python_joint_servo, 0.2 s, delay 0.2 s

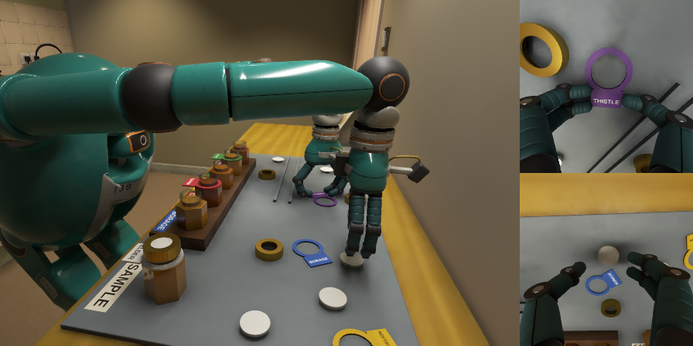R joints 122 35 -82 31 -81 94 -75, 693 -166 61, 0 0 -100, 13 -99 0, 57, tips 0 -37 146, 12 36 146, -12 36 146. L joints 121 42 -88 68 -78 84 -95, 612 78 8, 0 1 -100, -84 -55 -1, 35, tips 0 27 129, 12 -25 131, -12 -25 130. Torso joints 375. Base. Camera 664 -628 330, -26 90 -36, 96 29 2
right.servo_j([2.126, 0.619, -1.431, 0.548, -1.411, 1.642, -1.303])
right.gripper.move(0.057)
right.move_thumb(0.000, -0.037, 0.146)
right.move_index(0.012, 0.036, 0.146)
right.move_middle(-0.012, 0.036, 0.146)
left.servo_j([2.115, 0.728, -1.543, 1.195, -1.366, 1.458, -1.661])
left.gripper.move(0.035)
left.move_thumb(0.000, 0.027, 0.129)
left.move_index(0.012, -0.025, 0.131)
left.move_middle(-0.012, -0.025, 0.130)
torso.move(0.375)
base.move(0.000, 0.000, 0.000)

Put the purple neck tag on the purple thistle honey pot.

right.servo_j([2.126, 0.620, -1.431, 0.550, -1.411, 1.641, -1.302])
right.gripper.move(0.056)
right.move_index(0.012, 0.037, 0.147)
right.move_middle(-0.012, 0.037, 0.146)
left.servo_j([2.143, 0.746, -1.530, 1.210, -1.351, 1.489, -1.642])
left.gripper.move(0.021)
left.move_thumb(0.000, 0.024, 0.128)
left.move_index(0.012, -0.021, 0.130)
left.move_middle(-0.012, -0.022, 0.130)
